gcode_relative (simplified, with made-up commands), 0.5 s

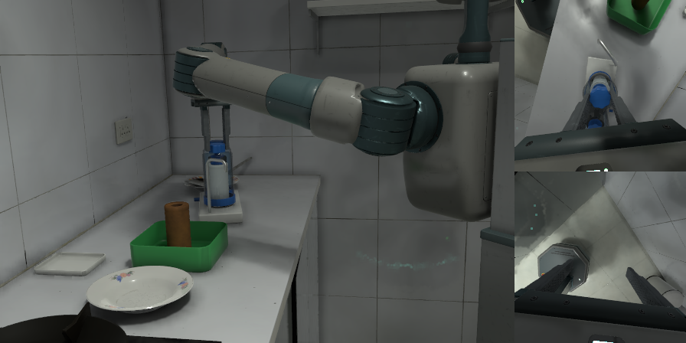R 366 -374 159, 0 0 -100, 0 -100 0, 128. L 729 229 212, 0 1 -100, 21 98 1, 46. Base. Camera -621 963 459, 82 -53 -21, -55 -84 -4

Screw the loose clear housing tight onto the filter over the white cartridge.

T2 G91 G1 X0.4 Y0.4 Z-0.3 A0.2 B-0.4 C-55.9 S36.3
